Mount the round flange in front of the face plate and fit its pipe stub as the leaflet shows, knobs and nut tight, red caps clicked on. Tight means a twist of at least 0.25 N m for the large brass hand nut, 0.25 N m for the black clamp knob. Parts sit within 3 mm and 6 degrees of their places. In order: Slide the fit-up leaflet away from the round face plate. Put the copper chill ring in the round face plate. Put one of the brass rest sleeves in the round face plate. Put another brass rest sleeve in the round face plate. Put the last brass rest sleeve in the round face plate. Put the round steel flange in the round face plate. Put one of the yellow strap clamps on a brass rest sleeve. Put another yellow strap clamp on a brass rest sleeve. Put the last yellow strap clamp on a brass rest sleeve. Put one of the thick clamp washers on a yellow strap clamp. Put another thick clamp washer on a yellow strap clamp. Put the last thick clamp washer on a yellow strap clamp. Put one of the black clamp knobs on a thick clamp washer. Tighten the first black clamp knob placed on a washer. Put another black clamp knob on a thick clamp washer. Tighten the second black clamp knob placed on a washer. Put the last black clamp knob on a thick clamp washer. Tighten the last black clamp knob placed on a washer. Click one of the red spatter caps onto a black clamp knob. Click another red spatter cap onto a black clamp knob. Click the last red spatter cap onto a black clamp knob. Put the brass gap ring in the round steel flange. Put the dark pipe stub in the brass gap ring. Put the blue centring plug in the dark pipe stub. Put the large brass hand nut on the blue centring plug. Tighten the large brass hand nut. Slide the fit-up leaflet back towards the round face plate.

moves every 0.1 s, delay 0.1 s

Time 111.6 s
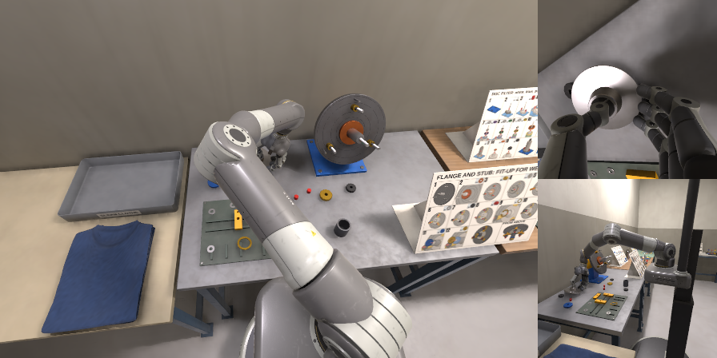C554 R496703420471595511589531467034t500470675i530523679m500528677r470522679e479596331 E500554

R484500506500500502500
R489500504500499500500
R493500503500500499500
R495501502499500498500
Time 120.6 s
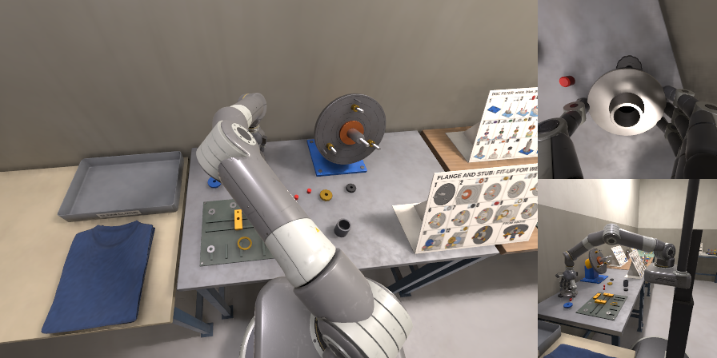C554 R480705426491599506535498594122t500426676i530565678m500571678r470564678e480595331 E500554

R505481496501504501500
R510479491501507501500
R514482487502511501500
R519484482502515502500
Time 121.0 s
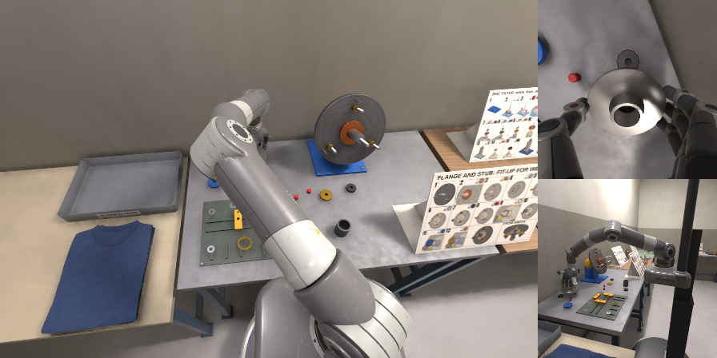C554 R483699423491599508543497590122t500426676i530565678m500571678r470564678e479591329 E500554

R523487479502517502500
R527488479503519502500
R528489478503519503500e495483484
R528490477502519504500e497485486
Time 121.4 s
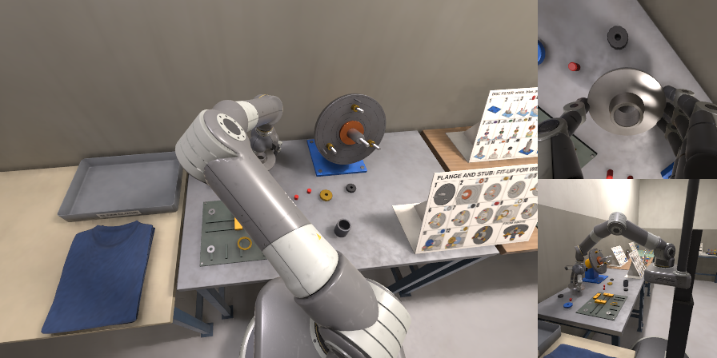C554 R495695414490598516569495573122t500426676i530565678m500571678r470564678e476579320 E500554

R528491478502519504500e501484488
R529491479502519504500e503483490
R529491479502519504500
R529492479503519505500
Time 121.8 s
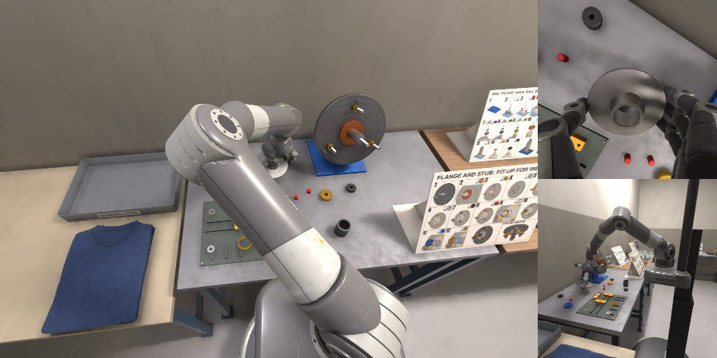C554 R508693405489597523587499549122t500426676i530565678m500571678r470564678e477572315 E500554

R530493479503518505500
R531492479502518505500
R531492480502518506500
R531492480503518506500
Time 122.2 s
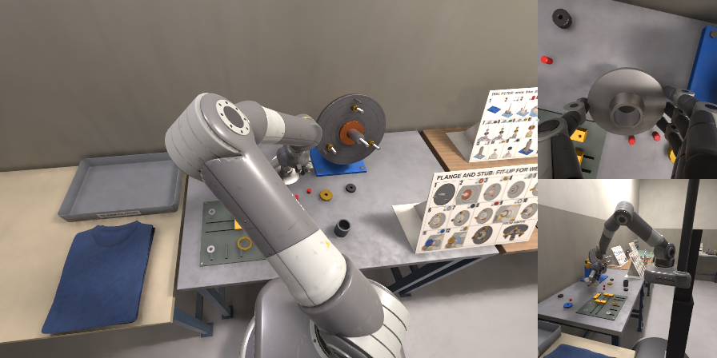C554 R521691396488595530597505522122t500426676i530565678m500571678r470564678e481566313 E500554

R531492480503518507500e510491499
R530492480502518508500e511492501
R531492481503518508500e514490502
R531492482503518508500e517490504
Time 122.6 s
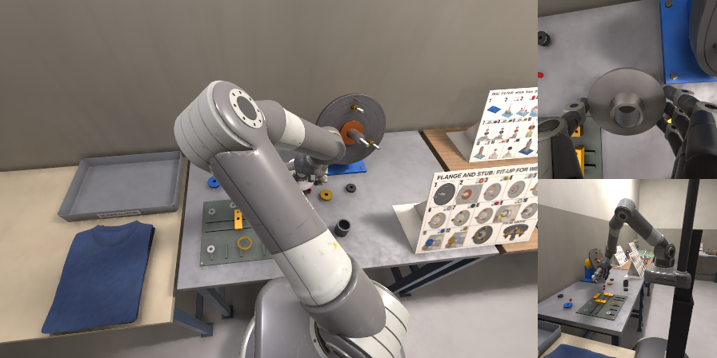C554 R535689388486591538598517495122t500426676i530565678m500571678r470564678e486562313 E500554

R531492481503518508500e518491505
R531491482503517508500e520491506
R531491482503517509500e522492507
R531491483503517509500e525492507
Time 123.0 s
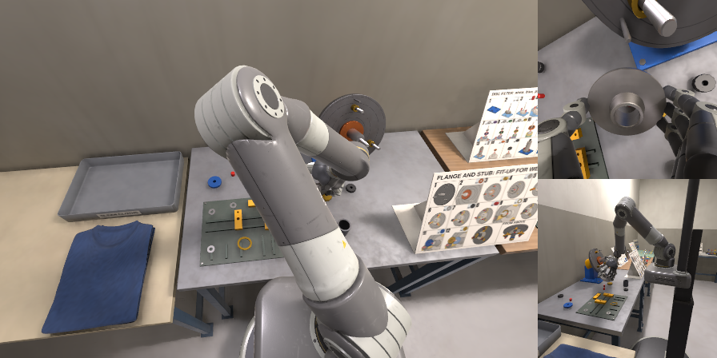C554 R548687381486587546590531470122t500426676i530565678m500571678r470564678e494558317 E500554

R530491484503517510500e527492508
R529490484503516510500e528492508
R529489485504516510500e530492508
R529488485504516511500e532493507
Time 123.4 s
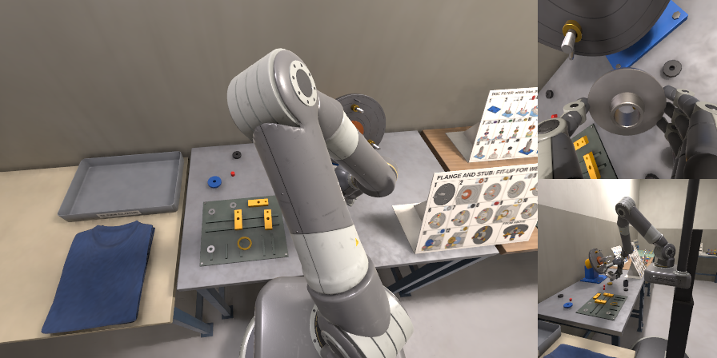C554 R561684375485582555574546451122t500426676i530565678m500571678r470564678e506555321 E500554

R529487486504516512500e534493506
R528486487504515512500e534493504
R527486488504514512500e534492502
R525485489504514512500e534493500
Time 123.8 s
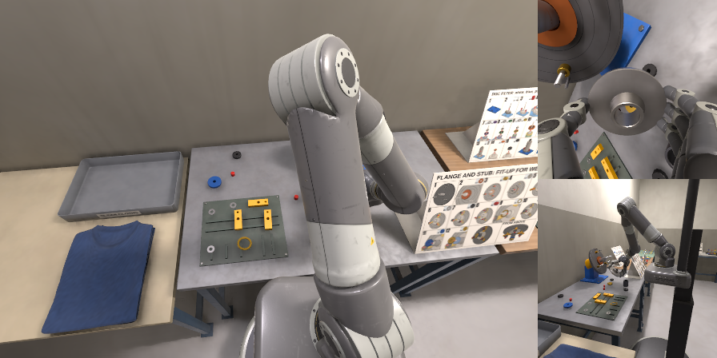C554 R572680370484577562553560440122t500426676i530566678m500572678r470564678e516553324 E500554

R524483491505514513500e533493498
R523481492505514513500e531493496
R521479494506513513500e529493493
R518476497506512514500e526492490
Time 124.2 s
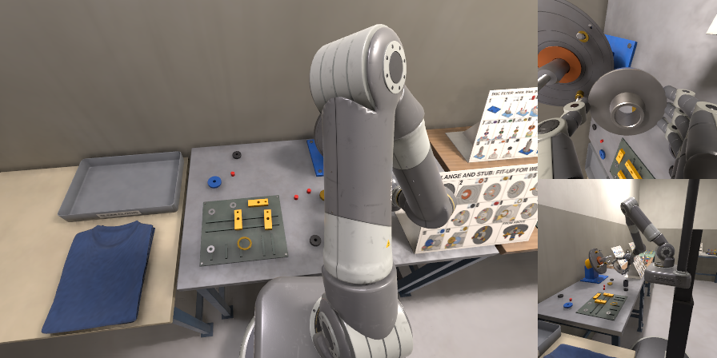C554 R584672367484567572522574437122t500427676i530566678m500572678r470565678e533549324 E500554

R514475499506511514500e520491488
R510473502507510513500e515489487
R505472504507509512500e510490485
R500471508507507510500e503488483
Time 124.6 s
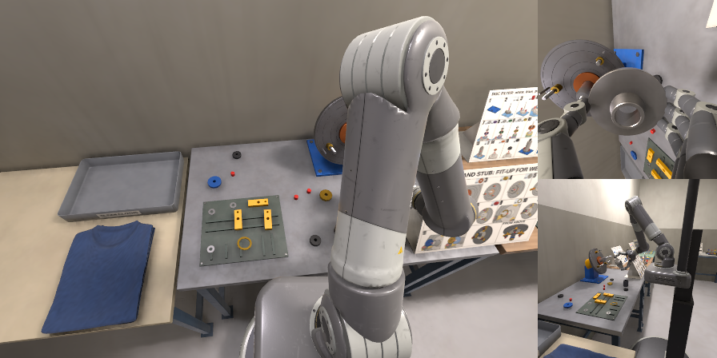C554 R589661368483556581496582443122t500427676i530566678m500572678r470565678e540545319 E500554

R495470511507506509500e498488481
R491470515507505508500e493487480
R488472517506504506500e491489479
R486477516505502504500e490492482
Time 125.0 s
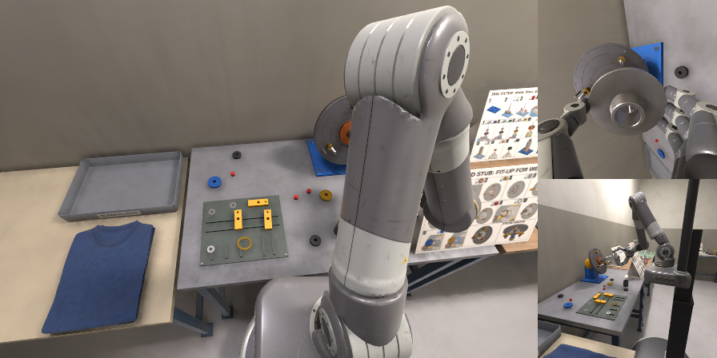C554 R585650375483546587482585451122t500427676i530566678m500572678r470565678e536539311 E500554

R487483515504501503500e491495489
R492491514e494501497
R495498514502500500500e496504505
R496504517e496510513
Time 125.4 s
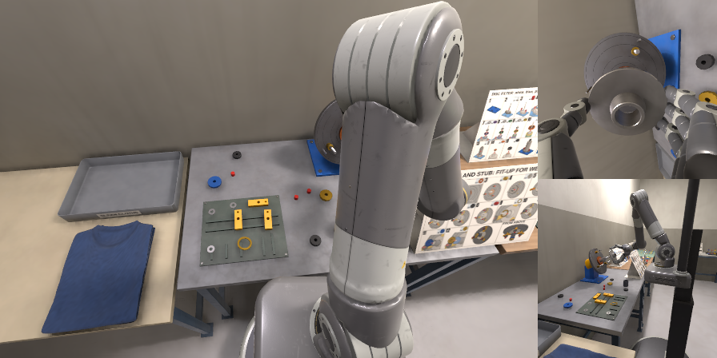C554 R581646382483542589479587455122t500427676i530566678m500573678r470565678e533539310 E500554

R497507521e494513519
R497508522e494514519
R498506519e495512515
R499504513e496509510
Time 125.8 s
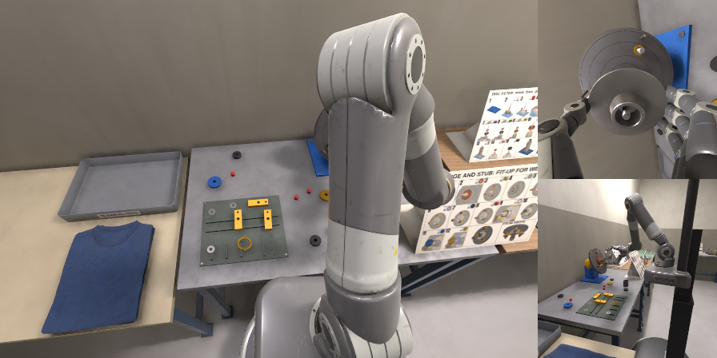C554 R580651392482542589479587455122t500427676i530567678m500573678r470565678e530545319 E500554

R499501508e497505505
R499499503e499502501
Re500499498
hold
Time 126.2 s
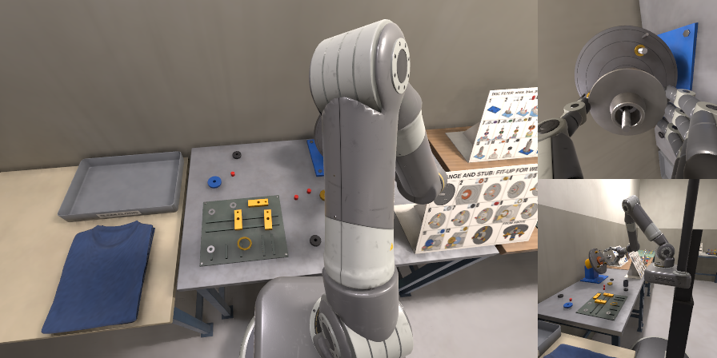C554 R579652395483542589479587455122t500427676i530567678m500573678r470565678e529547321 E500554

hold
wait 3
R500496498
hold
hold
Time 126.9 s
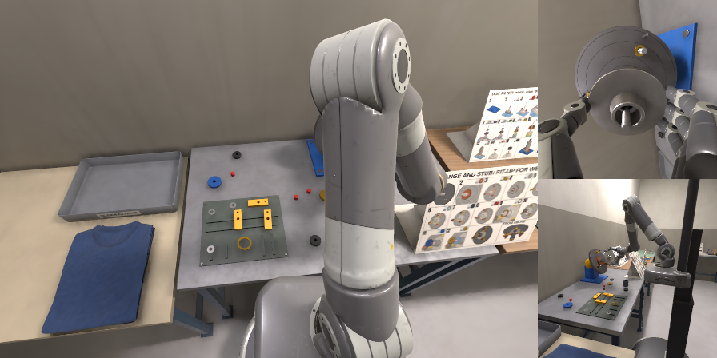C554 R579652395483542589479587455122t500427676i530567678m500573678r470565678e529547320 E500554

hold
R500497499500501501500
R500495499500503504500
R499494500499504506500
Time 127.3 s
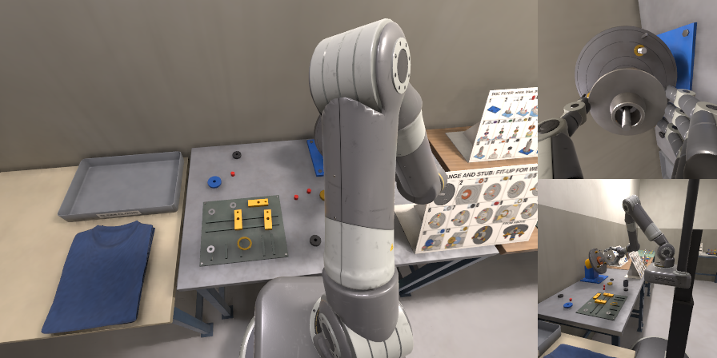C554 R579652395483542589477586455122t500427676i530567678m500573678r470565678e529547320 E500554

R499496502499503504500
R500499503
R500500504
R500499504501500500500
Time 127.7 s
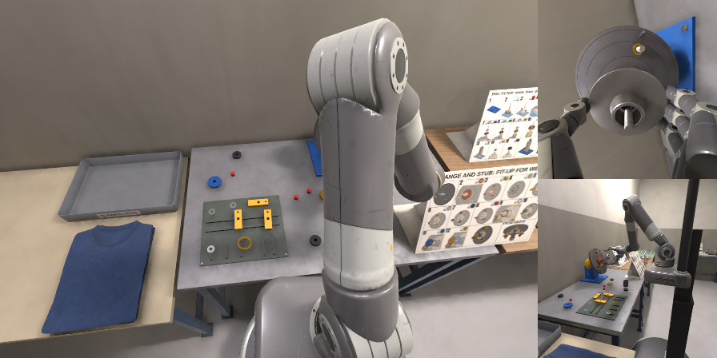C554 R579652396484542589471585455122t500427676i530567678m500573678r470565678e528547320 E500554

R499499503
R499499503
hold
hold
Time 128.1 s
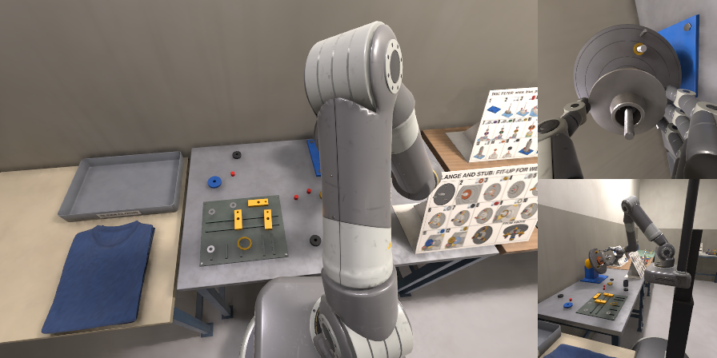C554 R579652398484542589471585455122t500428676i530567678m500573678r470565678e527548322 E500554

R500497499
hold
R500498500
R499500506
R498503512
R498505516
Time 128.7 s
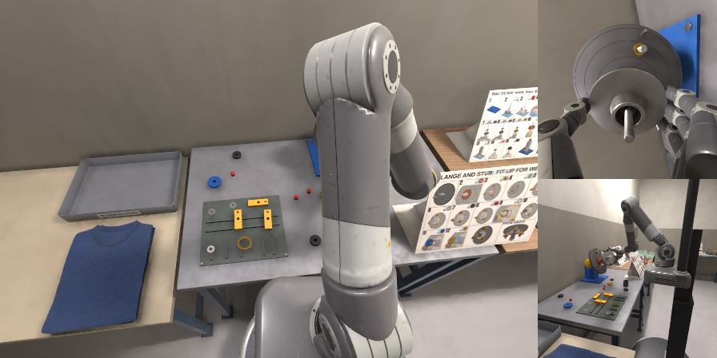C554 R579653401484542589471585455122t500428676i530567678m500573678r470566678e527550324 E500554

R498505516t500535500i500477500m500476502r500477500
R499503512
R499501508
R499499503
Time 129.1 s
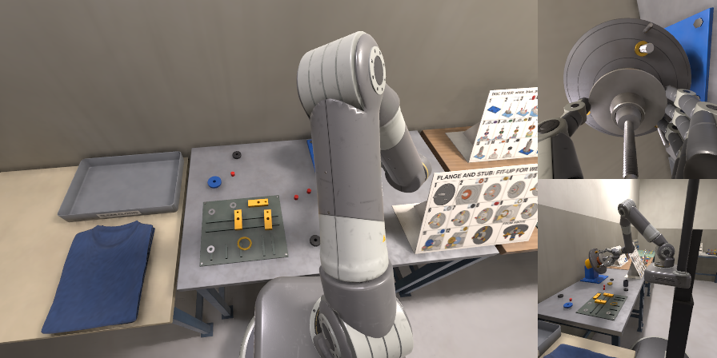C554 R578657407484542589471585455122t500428676i530567678m500573678r470565678e526554328 E500554

hold
hold
R500499499t500526502i500483501m500482502r500483501
Rt500509501i500494500m500494501r500494500
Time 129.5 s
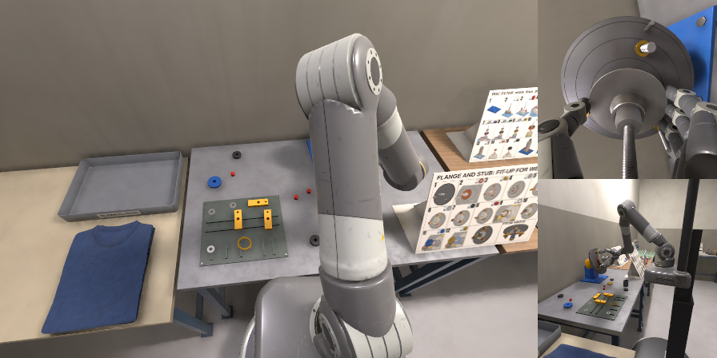C554 R578657408484542590471585456122t500428676i530567678m500573678r470566678e525554328 E500554

Rt500499500i500501500m500501500r500501500
Rt500498500i500502500m500502500r500502500
Rt500496499i500502500m500502500r500502500
Rm500501500
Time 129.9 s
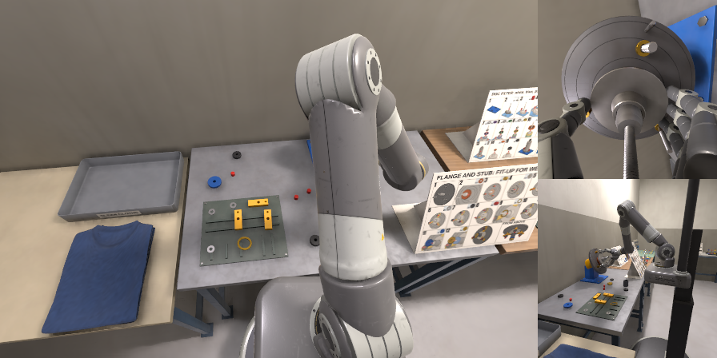C554 R578657408484541590471585456128t500426676i530571677m500577677r470569678e526554329 E500554

R500500498t500498500r500501500
R501497491i500501500m500498500r500503500
R502493483t500501501i500501501m500496501
R503489475m500495501
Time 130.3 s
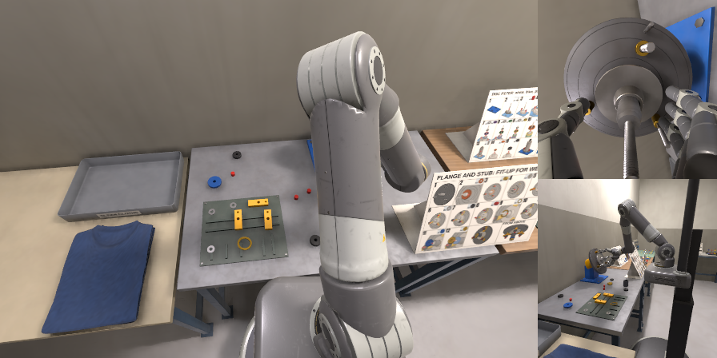C554 R578655404484541590471585456128t500424676i530572678m500575678r470571678e527552326 E500554

R503487473t500502500
R503488476i500499500m500498500
R502491480
R502494485
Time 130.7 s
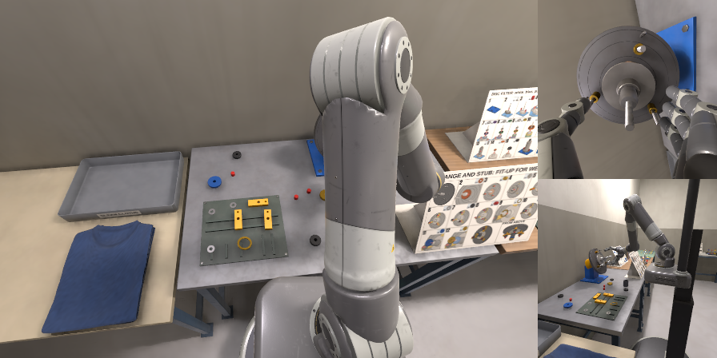C554 R580650394485541590471585456123t500426676i530572678m500572678r470572678e530545318 E500554

R501496491
R500498496
hold
hold
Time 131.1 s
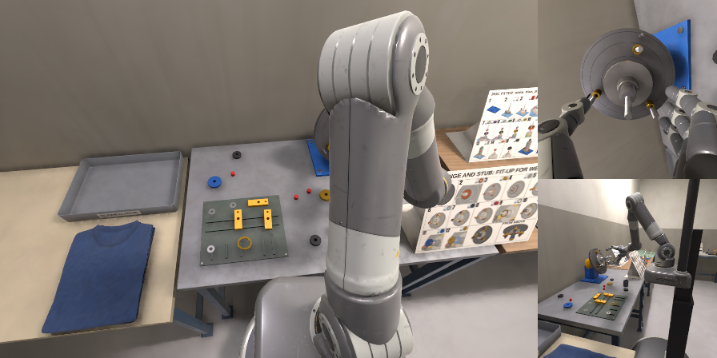C554 R580649391484541590471585456122t500426676i530571678m500572678r470572678e531543316 E500554

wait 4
R501500501
Re497502502
R500500500
hold
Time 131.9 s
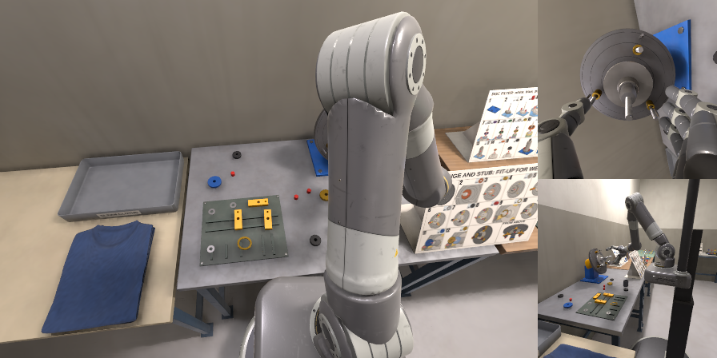C554 R580649391484542590471585456122t500426676i530571678m500572678r470572678e530543316 E500554

Ri500501500
Rt500497501i500509499m500503500r500508500
Rt500491502i500526495m500509501r500524496
Rt500486501i500541487m500515500r500539488
Rt500487500i500538483m500515500r500536485
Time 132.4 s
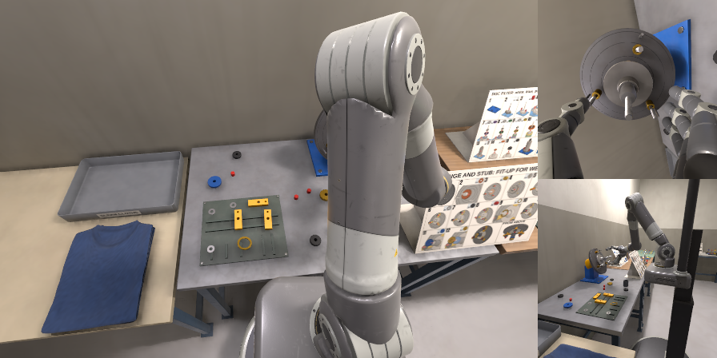C554 R580649391484541590471585456130t500422677i530582677m500576678r470582677e530543316 E500554

Rt500493500i500523486r500524487
Rt500495499i500512491
Ri500507495r500508494
Rr500506495
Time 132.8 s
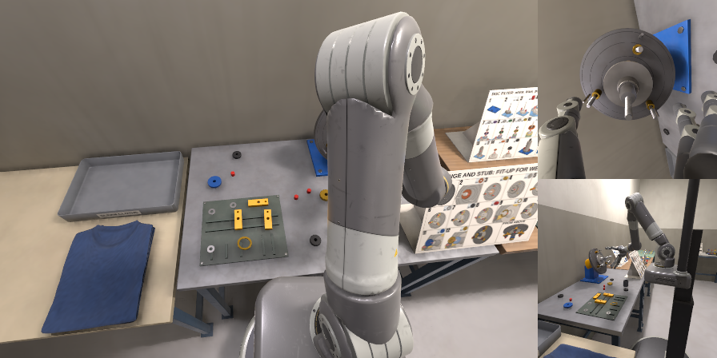C554 R580649391484541590471585456152t500409676i530622659m500591678r470619661e530543316 E500554

Ri500501499 B499500500
B491500500
Ri500501499r500501499 B477500500
Ri500504496 B463500499
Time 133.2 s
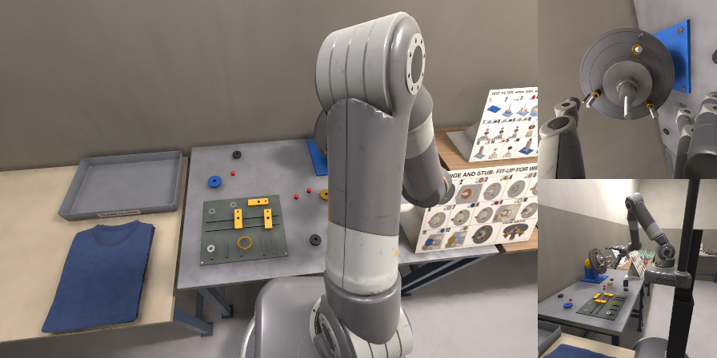C554 R580649391484542589471585455152t500407676i530621660m500591678r470624657e530543313 E500554

B452500499
B446500499
B447500499
B453500499
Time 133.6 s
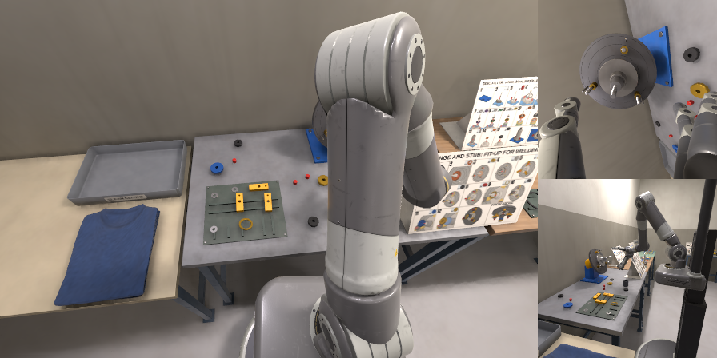C554 R580649391484541590471585456152t500407676i530622659m500591678r470624657e530543314 E500554

B464500500
B478500500
hold
hold
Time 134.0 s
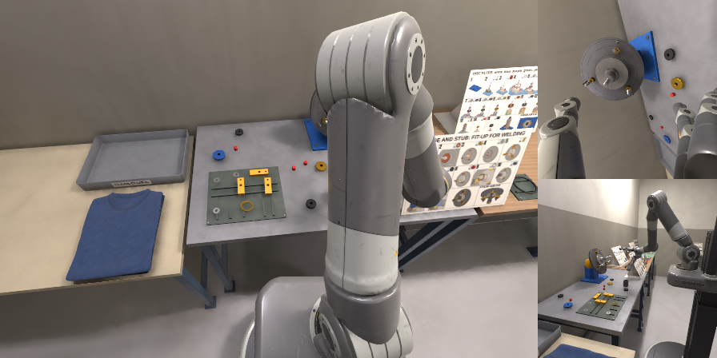C554 R580649392484541590471585456152t500407676i530622659m500591678r470625657e530543317 E500554

hold
hold
hold
hold
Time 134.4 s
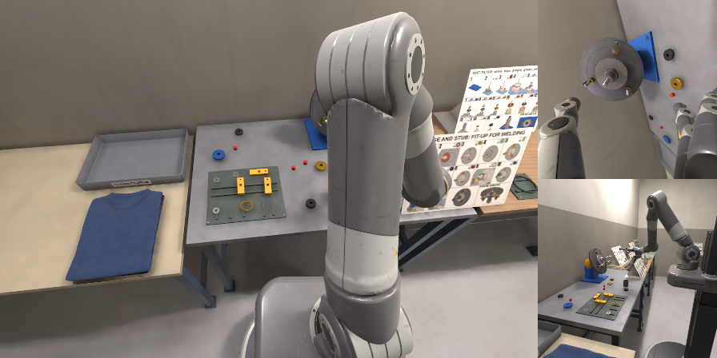C554 R580649392484541590471585456152t500407676i530622659m500591678r470625657e530543317 E500554

R498499497500499497500t500503500i500503498m500497500
R496498494499497493500t500511500m500489500
R490500498498494487500t500512500m500489500
R483505504497490480500t500511499m500490499
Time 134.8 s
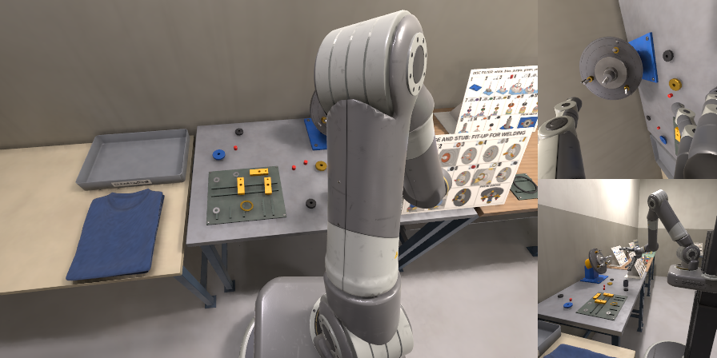C554 R579648390485543589480587454145t500415676i530624658m500583679r470625657e528542314 E500554

R477509508496486474500t500508499m500490499
R476510509496483470500t500507500m500490500
R475510508496482469500t500506500m500489500e468504493
R475510507496481470500t500507500m500488500e467506493
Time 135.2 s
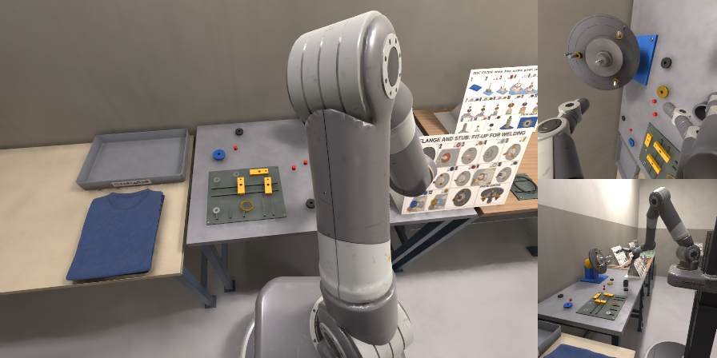C554 R569653393485555582527582450121t500425676i530625657m500570678r470625657e516542310 E500554

R475510506496479471500t500507500m500489500
R476510505496478471500t500508500m500489500
R477509504496478472500t500508500m500488500
R476509503496477473500t500509500m500488500
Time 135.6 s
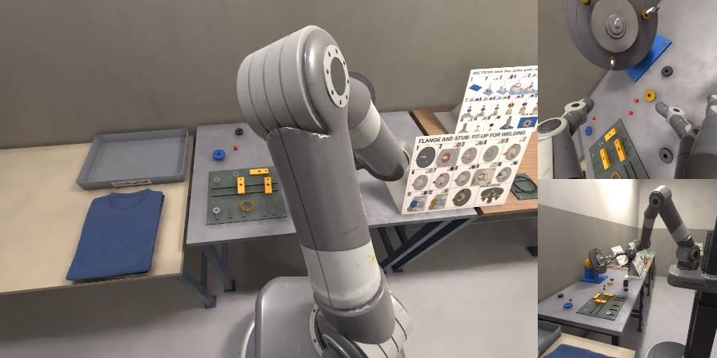C554 R559657395486565575570560461102t500432676i530625657m500558678r470625657e506544308 E500554

R476509502496476474500t500509500m500488500
R477509501495475475500t500509500m500488500
R477509500495474476500t500509500m500488500
R477509499496473477500t500509500m500488500
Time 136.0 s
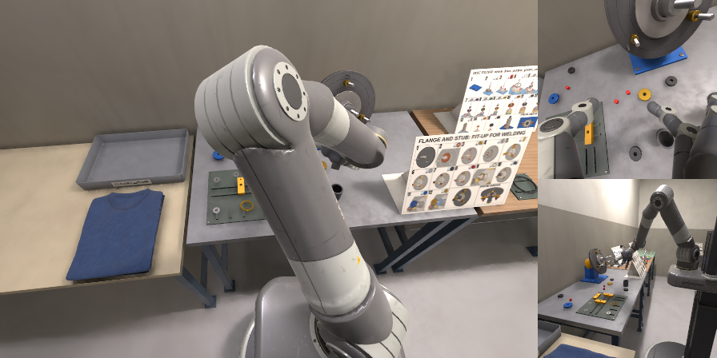C554 R548661396489575565598518496075t500443676i530625657m500541678r470625657e494548303 E500554

R477509499496472478500t500510500m500495500
R476509498495472478500t500511500m500494500e483508493
R477509497495471479500t500512500e484507492
R476508497496470480500t500512500
